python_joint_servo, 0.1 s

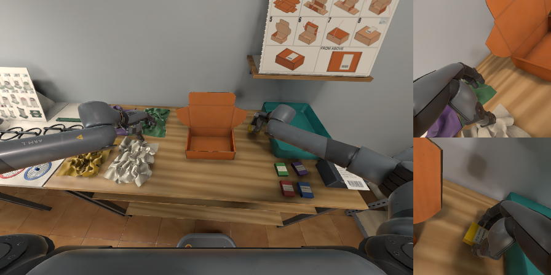R joints 40 64 -58 98 40 -47 74, 656 -262 852, 5 24 -97, 97 -23 -1, 39, tips 17 16 124, 26 72 125, 6 72 124, -15 72 121. L joints 41 97 -60 132 46 -37 55, 535 259 955, 9 -2 -100, -95 28 -9, 70, tips 16 -4 124, 27 -90 125, 6 -90 125, -16 -91 121. Torso joints 647. Base. Head 0 50. Camera 128 0 1397, 64 0 -77, 0 -100 0
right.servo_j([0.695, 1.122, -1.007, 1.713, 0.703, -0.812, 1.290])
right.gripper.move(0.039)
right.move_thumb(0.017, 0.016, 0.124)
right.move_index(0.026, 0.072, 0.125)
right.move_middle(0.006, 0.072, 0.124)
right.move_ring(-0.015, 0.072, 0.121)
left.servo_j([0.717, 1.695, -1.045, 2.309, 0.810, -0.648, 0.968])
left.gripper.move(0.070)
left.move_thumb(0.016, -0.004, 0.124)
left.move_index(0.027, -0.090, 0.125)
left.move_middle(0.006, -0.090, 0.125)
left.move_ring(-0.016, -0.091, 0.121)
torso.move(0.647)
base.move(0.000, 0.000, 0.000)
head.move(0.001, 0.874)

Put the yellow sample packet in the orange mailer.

right.servo_j([0.743, 1.201, -0.956, 1.809, 0.810, -0.895, 1.253])
right.gripper.move(0.024)
right.move_thumb(0.017, 0.027, 0.123)
right.move_index(0.026, 0.067, 0.124)
right.move_middle(0.006, 0.069, 0.124)
right.move_ring(-0.015, 0.070, 0.122)
left.move_thumb(0.016, -0.003, 0.123)
left.move_index(0.028, -0.090, 0.125)
